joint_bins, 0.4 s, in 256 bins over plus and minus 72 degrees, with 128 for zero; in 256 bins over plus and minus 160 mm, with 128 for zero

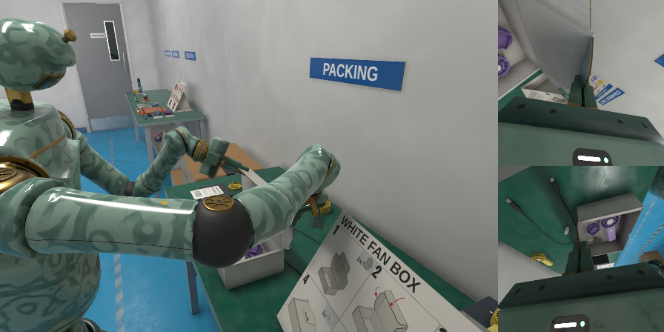R joints 96 35 -86 69 135 -87 -33, 616 -161 188, 2 47 -88, -100 1 -1, 2. L joints 40 10 -27 120 46 -87 -41, 577 41 260, 77 -50 -40, 46 0 89, 2. Torso joints 269. Base. Camera 260 -729 605, 37 85 -37, 91 -41 -2

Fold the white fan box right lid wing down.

128 128 128 128 128 128 128 0 102 135 122 121 69 219 87 0 128 128 128 128
